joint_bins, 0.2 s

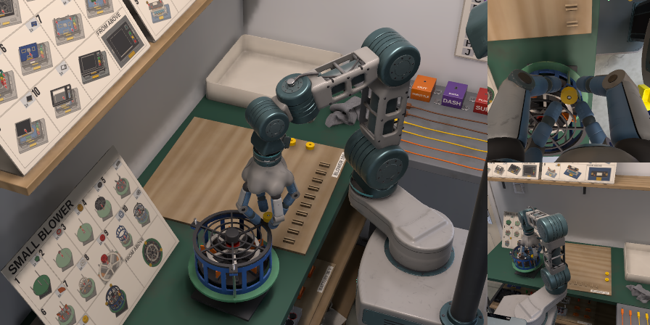R joints 34 -79 -9 119 -2 70 -84, 387 105 1040, -1 0 -100, -66 76 1, 36, tips 0 -28 157, 28 0 157, 0 27 157, -28 0 157. Torso joints 591. Base. Camera -26 1258 2218, 29 -71 -64, -93 -36 -2

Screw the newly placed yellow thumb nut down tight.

130 126 129 127 129 129 47 57 128 128 128 128 128 128 128 128 128 128 128 128 128 128 128 128
